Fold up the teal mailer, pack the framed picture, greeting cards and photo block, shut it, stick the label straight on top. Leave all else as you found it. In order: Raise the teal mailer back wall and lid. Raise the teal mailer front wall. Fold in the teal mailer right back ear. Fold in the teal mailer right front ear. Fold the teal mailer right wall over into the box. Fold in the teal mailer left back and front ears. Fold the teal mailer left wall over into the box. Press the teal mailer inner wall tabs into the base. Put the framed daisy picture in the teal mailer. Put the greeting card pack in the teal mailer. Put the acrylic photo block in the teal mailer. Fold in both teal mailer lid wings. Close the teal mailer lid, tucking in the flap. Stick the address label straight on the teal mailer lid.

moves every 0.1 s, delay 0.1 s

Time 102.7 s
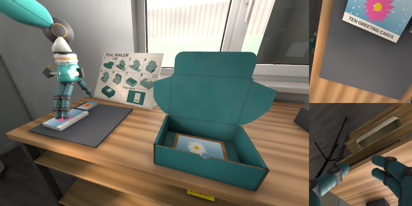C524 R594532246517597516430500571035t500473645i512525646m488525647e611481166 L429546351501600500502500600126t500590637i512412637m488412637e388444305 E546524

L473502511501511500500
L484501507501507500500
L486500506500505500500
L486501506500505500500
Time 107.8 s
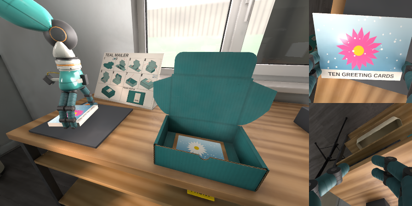C524 R594532246517597516430500571035t500473645i512525646m488525647e611481166 L442549338500600500496500600123t500574646i512433646m488433647e389447307 E546524

L550490471500480500500
L551490471500481500500
L550491472500481500500
L551492473500480500500
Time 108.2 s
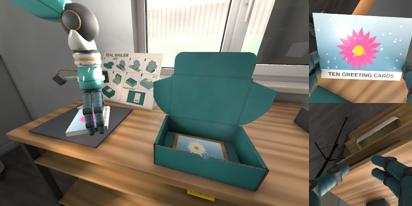C524 R594532246517597516430500571035t500473645i512525646m488525647e611481166 L463545326500600501468499595123t500574646i512433646m488433647e398448316 E546524

L551492474500480500500e548501529
L552493474500480500500
L553494475500480500500
L554494477500480499500
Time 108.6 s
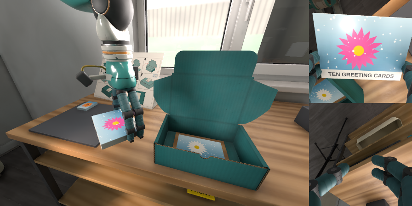C524 R594532246517597516430500571035t500473645i512525646m488525647e611481167 L486541315499600500442499581123t500574646i512433646m488433647e419448329 E546524

L555495480500480499500
L556496483500480500500e563502506
L557498487500480500500e561502501
L557500495500481499500e555504497
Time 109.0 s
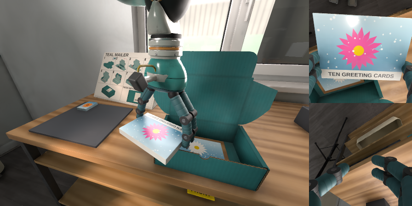C524 R594532246517597516430500571035t500473645i512525646m488525647e611482166 L510540306499600500421499561123t500573646i512433646m488433647e445450335 E546524

L556503505500481499500e548508496
L549503523501480499500e534509495
L538506535500482499500t500471506i500524503m500523503e521510496
L521515529500489500500
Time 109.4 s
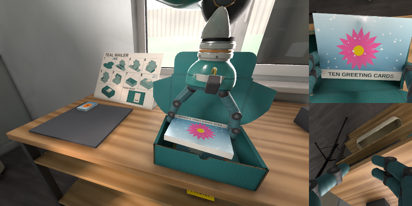C524 R594532246517597516430500571035t500473645i512525646m488525647e611482166 L532541312500600500406500535123t500573646i512433646m488433647e466453333 E546524

L507524515
L501526506
L500526502
L500527501500500499500
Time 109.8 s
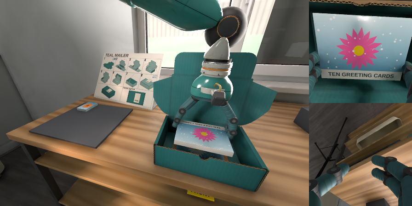C524 R594533246517597516430500571035t500473645i512525646m488525647e610482166 L536551318499600500404499529123t500574646i512433646m488433647e470459333 E546524

L500526501
L499521500
L499515500
L500508500
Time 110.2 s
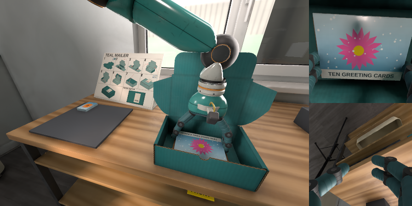C524 R594533246517597516430500571035t500473645i512525646m488525647e610482166 L536560318500600500404500529123t500574646i512433646m488433647e472466333 E546524

hold
hold
hold
L500500502
L501500504e502497500
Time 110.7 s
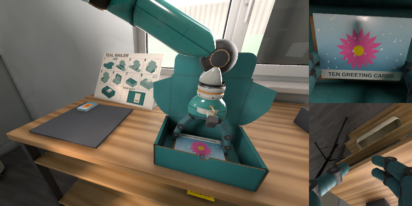C524 R594533246517597516430500571035t500473645i512525646m488525647e611482166 L536562318500600500404500529123t500574646i512433646m488433647e473467333 E546524

L502500506
L502500506
hold
Lt500472506
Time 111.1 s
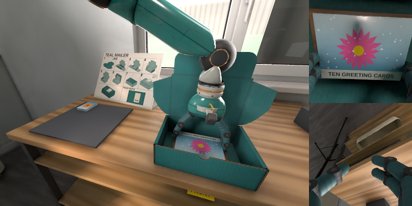C524 R594532246517597516430500571035t500473645i512525646m488525647e611481166 L537562321500600500404500529123t500574646i512433646m488433647e473467333 E546524

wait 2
Lt500486504i500512502m500512502
Lt500499500i500500501m500500501
Lt500501500i500498500m500499500
Lt500502500i500498500m500498500
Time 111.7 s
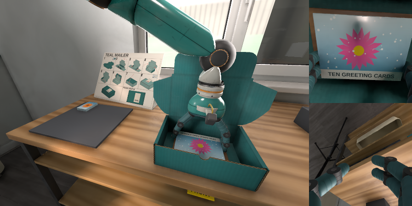C524 R594532246517597516430500571035t500473645i512525646m488525647e611481166 L536562321500600500404500529126t500575645i512431646m488431646e473467333 E546524

Lt500503499i500498500m500498500
Lt500506497i500490498m500490498
hold
Lt500502498i500494498m500494498
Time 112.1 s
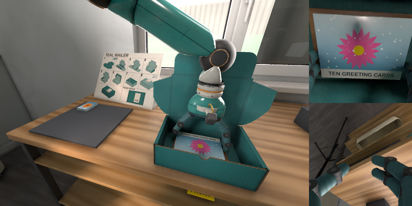C524 R594532246517597516430500571035t500473645i512525646m488525647e611481166 L536562321500600500404500529126t500580643i512424645m488424645e473467333 E546524

Lt500499500
Lt500498501
hold
hold
hold
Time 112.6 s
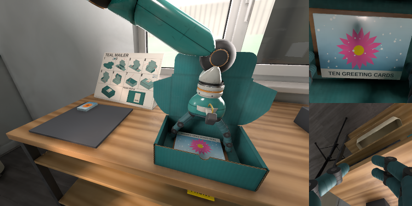C524 R594532246517597516430500571035t500473645i512525646m488525647e611481166 L536562321500600500404500529126t500580643i512421644m488421644e473467333 E546524

hold
L500492499
L500477498
L499466496
L498464493
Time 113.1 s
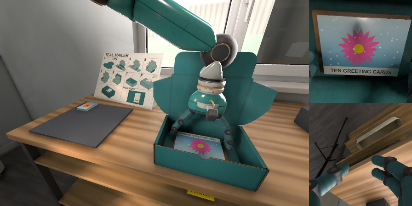C524 R594532246517597516430500571035t500473645i512525646m488525647e611481166 L536559320500600500404500529126t500580643i512421644m488421644e472464333 E546524

L496467488
L495469482e495479498
L495478484
L497490492
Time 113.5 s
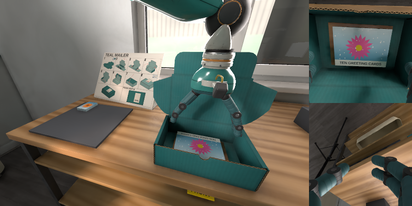C524 R594532246517597516430500571035t500473645i512525646m488525647e611481166 L535543315500600500404500529126t500580643i512421644m488421644e469456333 E546524

hold
hold
hold
L474499507t500491503i500508503m500508503
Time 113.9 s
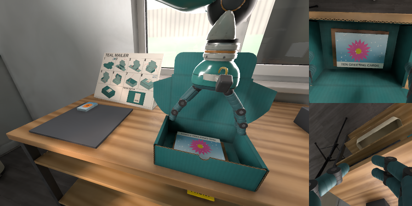C524 R594533246517597516430500571035t500473645i512525646m488525647e611482166 L534541313500600500404500529126t500580643i512421644m488421644e468454333 E546524

L447499515t500487503i500512503m500512503
L435501520t500489502
L438502521i500511501m500512501e439492500
L440502523i500512500m500512500
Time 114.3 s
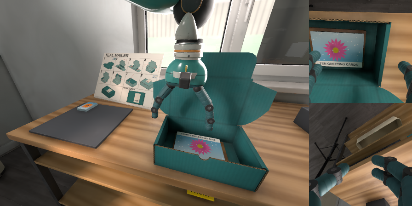C524 R594533246517597516430500571035t500473645i512525646m488525647e611482166 L516541318500600500404500529120t500569646i512431647m488431647e450452335 E546524

L442501525t500493500i500511500m500511500
L441503528t500492500i500511500m500511500
L442503530t500491500i500511500m500512500
L443504532499499500500t500492500i500511500m500511500
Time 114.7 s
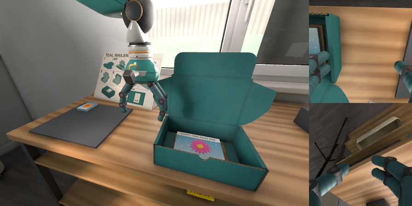C524 R594533246517597516430500571035t500473645i512525646m488525647e610482166 L491541329501600500404500529101t500562646i512444647m488444647e424450331 E546524

L444504534t500492500i500504500m500504500
L446504535t500492500i500505500m500504500
L447505536t500492500
L447505537t500501500i500502500
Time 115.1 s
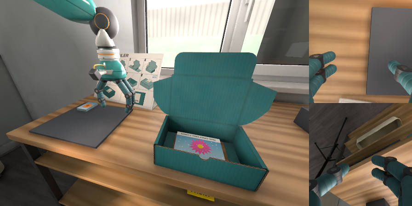C524 R594533246517597516430500571035t500473645i512525646m488525647e611482166 L466543344501600500404501528082t500552646i512453647m488453647e404449321 E546524

L447505539t500492500i500510500m500510500
L448505540t500497500i500501500m500501500
L449506539t500495499
L450506540
